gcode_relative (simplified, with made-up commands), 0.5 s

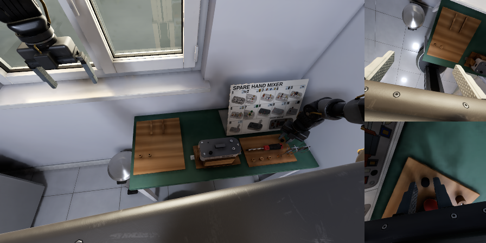R 395 -649 32, 0 0 -100, -79 -62 0, 30. L 532 252 481, 0 0 -100, 0 -100 0, 110. Base. Camera 120 -13 801, 54 -10 -84, -18 -98 0

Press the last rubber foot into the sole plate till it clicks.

T1 G91 G1 X0.2 Y0.1 Z-6.3 A0.0 B0.0 C0.0 S0.5
